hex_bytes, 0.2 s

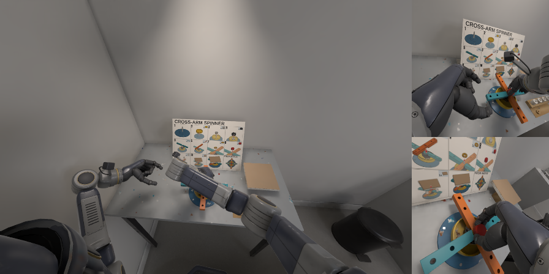R -13 618 373, -1 100 3, 87 0 50, 20, tips 13 31 124, 24 62 124, 7 71 125, -10 43 56, -22 41 51. L -211 517 345, 81 59 -5, -7 0 -100, 41, tips 15 -8 125, 15 -85 126, 6 -43 74, -10 -41 66, -21 -39 60. Base. Camera 709, 0 65 76, 100 0 0

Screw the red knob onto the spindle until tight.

800800800800800800F247C476684C80D84C81F80786181D800800800800800800800800800800800800935800800800800800800800800800800800800800800800800800800
